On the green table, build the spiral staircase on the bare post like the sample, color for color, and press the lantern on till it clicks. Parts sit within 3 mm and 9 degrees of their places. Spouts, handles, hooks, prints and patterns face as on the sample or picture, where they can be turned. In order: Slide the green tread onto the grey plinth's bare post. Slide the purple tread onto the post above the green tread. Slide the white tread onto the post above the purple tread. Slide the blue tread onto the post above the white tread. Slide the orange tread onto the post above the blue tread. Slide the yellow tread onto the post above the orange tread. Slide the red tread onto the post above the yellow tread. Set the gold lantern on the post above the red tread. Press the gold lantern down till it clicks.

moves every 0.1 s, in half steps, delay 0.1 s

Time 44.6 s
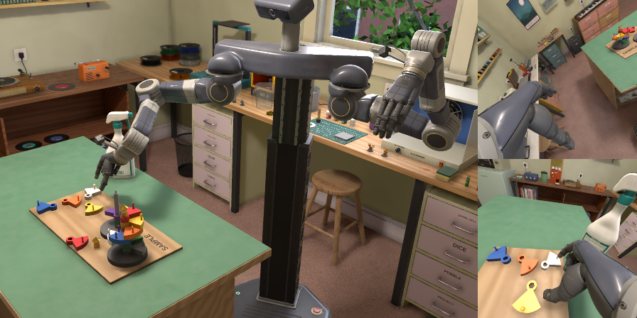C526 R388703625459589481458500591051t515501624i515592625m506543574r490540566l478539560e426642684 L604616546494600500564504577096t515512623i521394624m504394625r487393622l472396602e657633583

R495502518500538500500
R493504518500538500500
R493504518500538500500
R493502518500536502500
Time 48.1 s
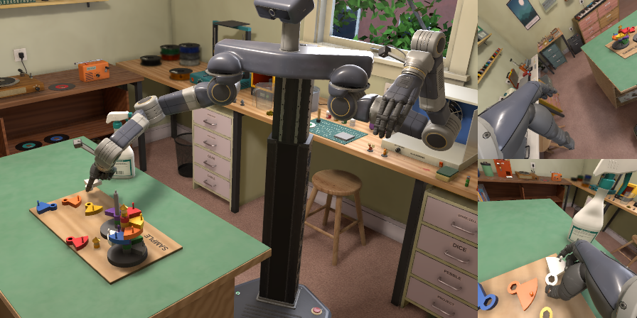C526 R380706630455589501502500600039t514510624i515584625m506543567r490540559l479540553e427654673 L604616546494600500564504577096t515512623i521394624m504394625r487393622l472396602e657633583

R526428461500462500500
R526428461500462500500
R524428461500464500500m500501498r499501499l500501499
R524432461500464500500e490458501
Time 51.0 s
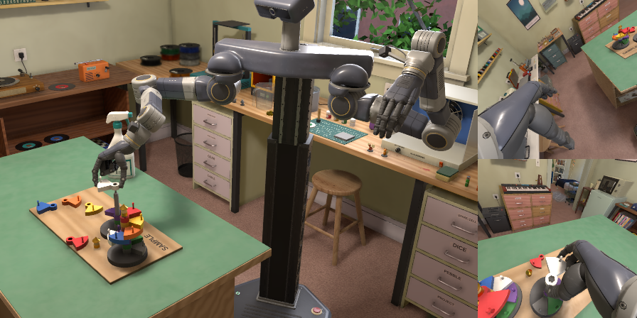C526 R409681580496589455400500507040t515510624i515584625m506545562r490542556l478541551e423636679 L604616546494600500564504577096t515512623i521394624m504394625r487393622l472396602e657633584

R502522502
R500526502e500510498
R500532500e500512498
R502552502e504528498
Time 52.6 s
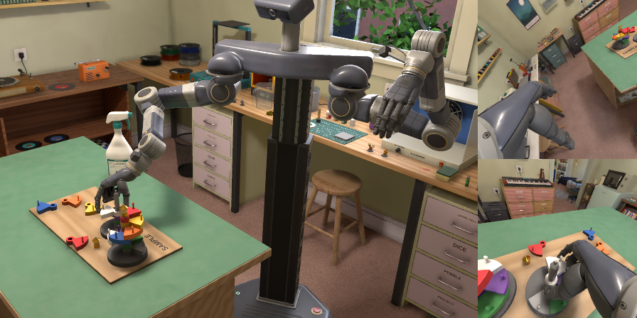C526 R409705579498589454400500505045t516507624i515588625m506545562r490543556l478541551e426648678 L604616546494600500564504577096t515512623i521394624m504394625r487393622l472396602e657633583

Rm500498508r500498507l501498506
R502496504m500500507r500499503l500499504
R502488508m500500505l500500503
R501474514r500500502l500500502
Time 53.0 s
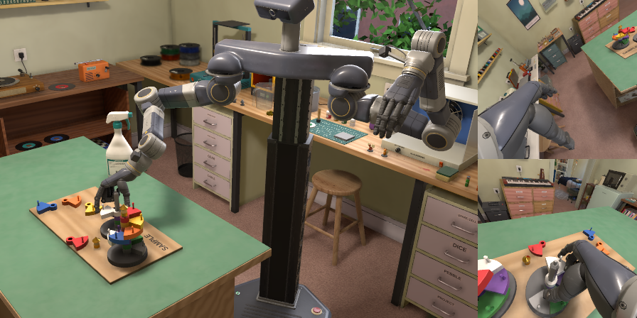C526 R409704580498589454400500505051t515501624i515592625m506543571r490541562l479540556e426648679 L604616546494600500564504577096t515512623i521394624m504394625r487393622l472396602e657633583

R501454524e501472524
R500442534m500500501e502460532
R496450534500504500500r500500502l501500501e502466526
R486466529500508500500r500500502
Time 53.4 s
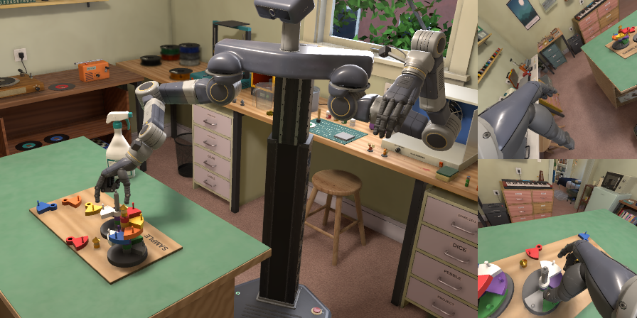C526 R409695584497589454400500505051t515501624i515592625m506543574r490541563l478540558e426642684 L604616546494600500564504577096t515512623i521394624m504394625r487393622l472396602e657633583

R472486526500514500500
R458504528500522500500t500505500i500495500r500499502l500499501
R446514533500530500500t500512500i500488500e502510500
R438516538500532500500t500512500i500488500e502508500
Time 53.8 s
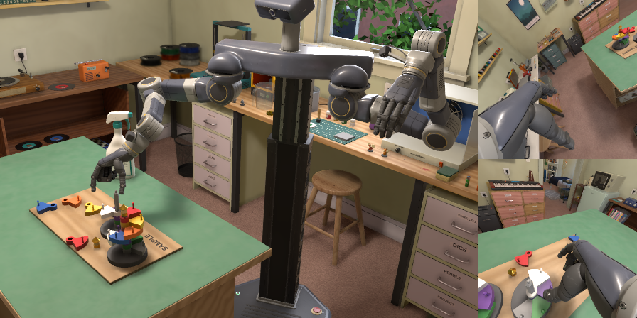C526 R403692590492589455401500516050t515502624i515591625m506543574r490541565l479539559e427641687 L604616546494600500564504577096t515512623i521394624m504394625r487393622l472396602e657633583

R434518540500534500500t500511500i500488500e500510494
R434518538500536500500t500510500i500495500e498514492
R436518536500536500500t500508500i500495500e497514486
R436518538500534500500t500502500i500495500e497510486
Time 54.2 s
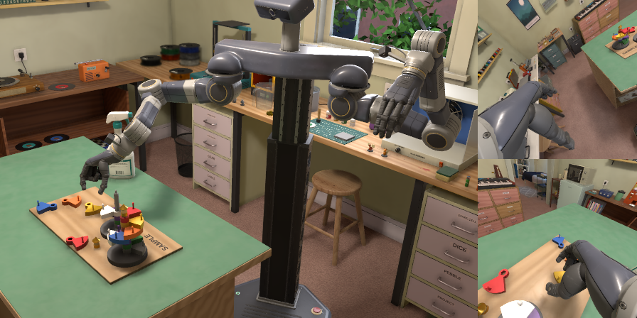C526 R388696599481589458409500541030t515516624i515577625m506543574r490540566l479539560e427643686 L604616546494600500564504577096t515512623i521394624m504394625r487393622l472396602e657633583

R434518538500534502500t500502500i500496500e495508482
R434518536500536502500t500502500i500496500r500500499
R434516536500536500500t501508499i501492499m500500497r500500498l501501498
R438516536500534500500t500501500i500498500m500501500r500501500l500501500
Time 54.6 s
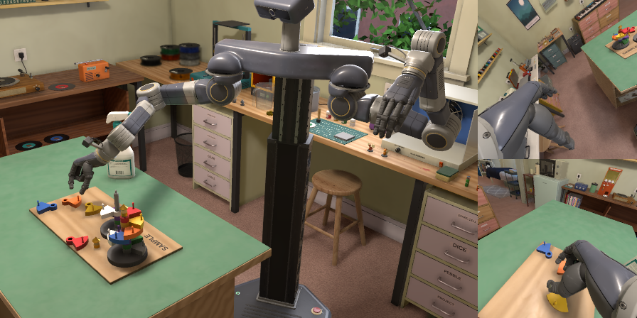C526 R372700607471589465423500564023t515520624i515573625m506543574r490540566l479539560e427645683 L604616546494600500564504577096t515512623i521394624m504394625r487393622l472396602e657633583

R444516533500530500500i500501500m500500501r500500501e492506471
R452516525500524500500l500500501e492502471
R465516514500516502500m500500501e494504474
R480520507500508502500
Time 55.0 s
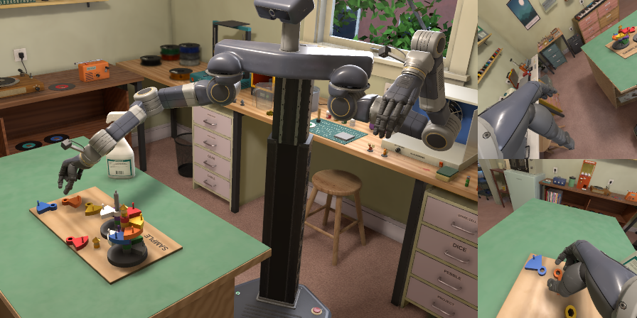C526 R359704614464589472440500580021t515521624i515572625m506543574r490540566l479539560e425647677 L604616546494600500564504577096t515512623i521394624m504394625r487393622l472396602e657633583

R490514501500504500500
R496506500
R500502500
hold
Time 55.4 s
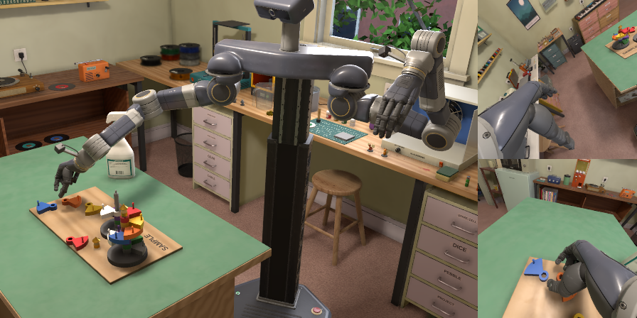C526 R356708614463589474443500582022t515521624i515572625m506543574r490540566l479539560e425649674 L604616546494600500564504577096t515512623i521394624m504394625r487393622l472396602e657633583

hold
R498506500
R494516496
R488530491
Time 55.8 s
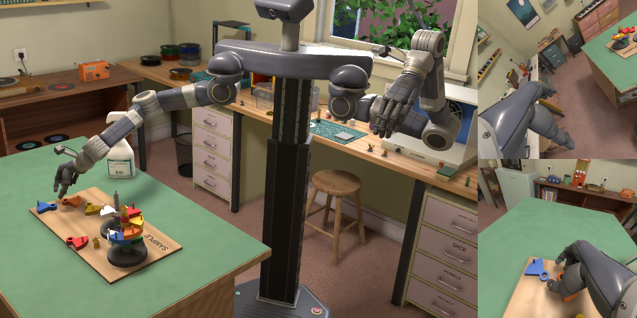C526 R355709614463589474443500582022t515521624i515572625m506543574r490540566l479539560e425649673 L604616546494600500564504577096t515512623i521394624m504394625r487393622l472396602e657633583

R485540489
R485538489
R488530491t500505500i500496500
R494518496t500506500i500495500
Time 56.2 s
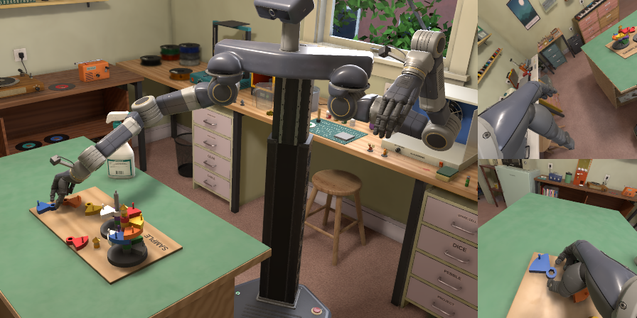C526 R352717611463589474443500582022t515521624i515572625m506543574r490540566l479539560e425653668 L604616546494600500564504577096t515512623i521394624m504394625r487393622l472396602e657633583

R498508500
Rt500505500i500495500e496494496
Rt500505500i500495500
Ri500495500
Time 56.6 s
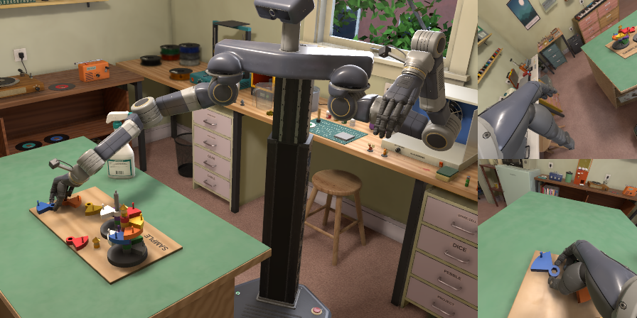C526 R351719611463589474443500582013t515527625i515567625m506543574r490540566l479539560e425654666 L604616546494600500564504577096t515512623i521394624m504394625r487393622l472396602e657633583

Rt500505500i500495500
Rt501507498i501493498m500500499r500500499l500500499
Rt501515495i502485495m500500497r500500497l500500497
R502498502t502521492i503479492
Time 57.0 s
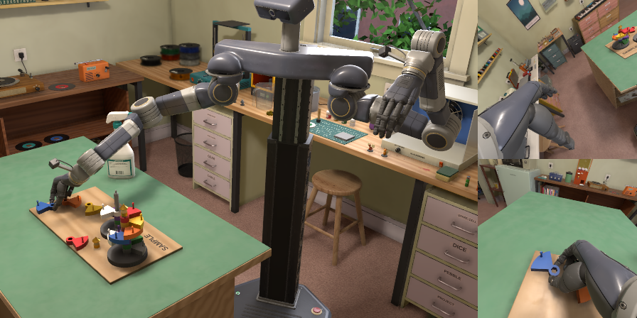C526 R351719611463589474443500582009t515530625i515564626m506544574r490540566l479539559e425653666 L604616546494600500564504577096t515512623i521394624m504394625r487393622l472396602e657633583

R502488500m500500497r500500497l501500497
R500478502t502521493i504479493m500500497r500500497l501501498
R502464502500498502500t501521493m500500497r500500497l501501498
R506452498m500500497r500500497l500500498
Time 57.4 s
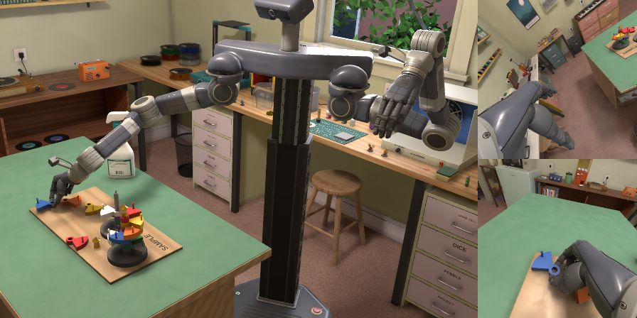C526 R351716611463589474443500582008t516531624i516563625m506544570r491540562l479540556e425652667 L604616546494600500564504577096t515512623i521394624m504394625r487393622l472396602e657633583

R512448497500496500500i502479492m500500497r500500497l500500498
R518452493500494498500e495476514
R529458488500490500500t503521493m500500497r500501497l500501498e495476514
R541464480500486500500
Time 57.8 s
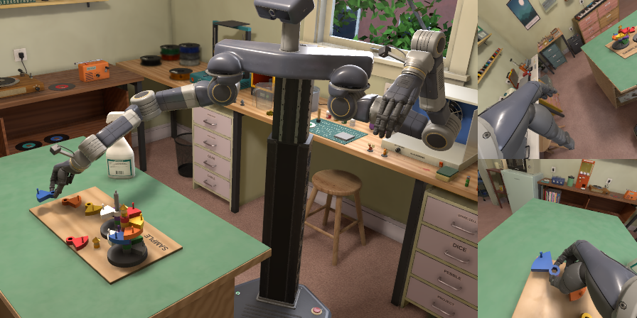C526 R354705609464589473440500580008t515531624i515563625m506544567r491540559l479540553e424648670 L604616546494600500564504577096t515512623i521394624m504394625r487393622l472396602e657633583

R558464473500480500500m500500497l500501498
R574462466500474500500r499501499e501486520
R582462463500472500500e501484518
R584462461500472500500m500501499r499501499l500501499e499484512
